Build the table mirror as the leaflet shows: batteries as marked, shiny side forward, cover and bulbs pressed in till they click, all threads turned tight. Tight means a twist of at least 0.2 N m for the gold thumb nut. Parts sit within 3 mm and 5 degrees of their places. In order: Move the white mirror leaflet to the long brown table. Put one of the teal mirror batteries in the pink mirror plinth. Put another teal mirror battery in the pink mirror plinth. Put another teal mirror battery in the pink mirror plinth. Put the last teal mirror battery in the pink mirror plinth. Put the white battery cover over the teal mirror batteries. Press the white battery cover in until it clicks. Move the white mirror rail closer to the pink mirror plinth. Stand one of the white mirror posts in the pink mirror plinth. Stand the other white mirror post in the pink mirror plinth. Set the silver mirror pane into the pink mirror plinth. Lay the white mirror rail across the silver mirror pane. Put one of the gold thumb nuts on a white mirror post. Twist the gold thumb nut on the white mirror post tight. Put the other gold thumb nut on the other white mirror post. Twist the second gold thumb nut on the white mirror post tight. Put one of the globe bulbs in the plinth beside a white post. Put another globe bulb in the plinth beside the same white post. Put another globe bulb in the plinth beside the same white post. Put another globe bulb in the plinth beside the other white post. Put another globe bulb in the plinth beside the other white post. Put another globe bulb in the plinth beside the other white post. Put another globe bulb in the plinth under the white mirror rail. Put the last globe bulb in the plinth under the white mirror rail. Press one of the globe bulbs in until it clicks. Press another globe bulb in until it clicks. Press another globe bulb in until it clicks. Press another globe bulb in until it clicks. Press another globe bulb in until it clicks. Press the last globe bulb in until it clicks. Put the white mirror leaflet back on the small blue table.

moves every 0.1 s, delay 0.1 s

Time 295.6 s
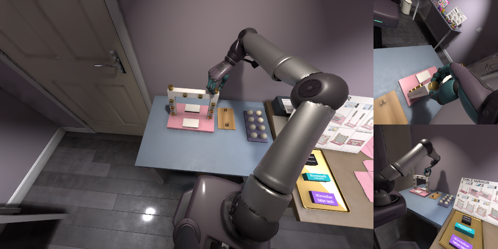C558 R537622377500600499408500462019t514528624i525563625m506562624r490540562l479540556e579558306

R501499499501536500500t503512497i498492498m500495498r500500497l500500498
R500499499501537500500t503514497i498491498m500494498l500500498
R500499498500537500500t502513497r500501497l500500498
R500499498500537500500t502509498i498493498m500496499l500501498
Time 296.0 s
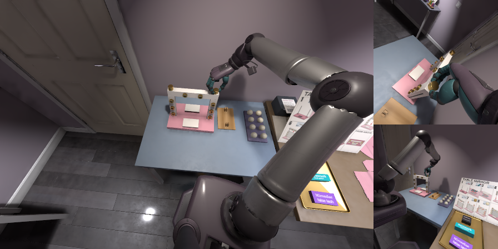C558 R537622377500600500400500503019t514528624i524562626m506562625r490540559l479540554e580550296

R501500498500536500500r500501498l500501498
R501500498501536500500t503511497r500501498l500501498
R501500498501536500500t503510497i499494498
R501499498501536500500t503511497r500501499
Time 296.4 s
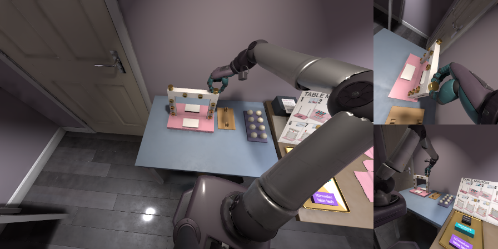C558 R537622377500600500410500543019t514528624i524562625m506562625r490541556l478541551e576542286

R500499498501536500500t503513497i499492498m500495498r499502500
R500499498500536500500t503514496i499491497
R500500498500537500500m500494497
R500500498500537500500t504514496
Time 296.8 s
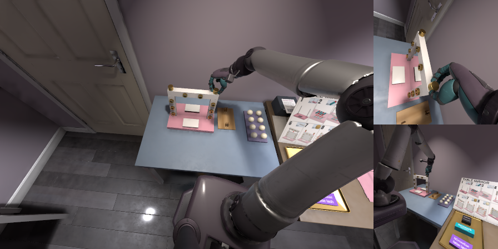C558 R537622377500600499435500576018t514528624i524562625m506562625r490543556l478542551e567535278

R499500498500536500500r500500499
R499499498500536500500
R499499498500536499500
R499499498501536499500
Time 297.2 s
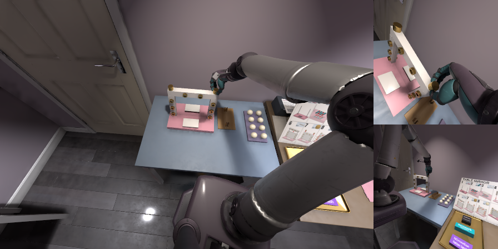C558 R537622377500600499472501596018t514528624i524562625m506562624r490543556l478542551e556531273

R499499498501531499500
R499499498501523500500
R499499498500517500500
R499499499500513499500
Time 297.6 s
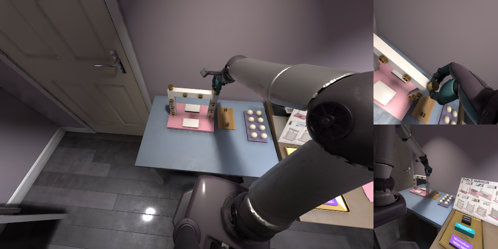C558 R538622377499600500502500600018t514528624i525562625m506562624r490543556l478542551e548530270

R499499499500512499500
R499499499500512499500t505514496i497491497m500495498
R498499498499517500500
R498499499499524500500t505513497i498492498m500495499
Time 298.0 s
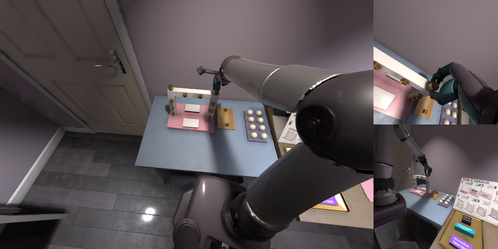C558 R537622377499600500517500598019t514528624i523562625m506562624r490543556l478542551e545530270

R499499499499514499500t502506499i500496499m500498499
R499500499500493499500t499499500i501500500m500500499
R499500499500473499500t500497500i501502500m500502500
R499500499500465500500t500495500i500504500m500504500
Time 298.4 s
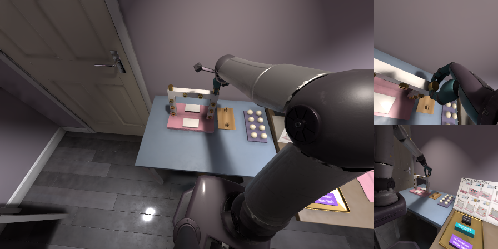C558 R538622377500600500523500597021t514527624i524563626m506563624r490543556l478542551e543531271

R500499499501469500500t501494500i500508499m500507500r500499502l500499501
R501498499501477500500t501497500i499506500m500507500r500498506l501498505
R501498498501482500500m500504500r500499505l500499504
R501499498500485500500r500499503l501499503
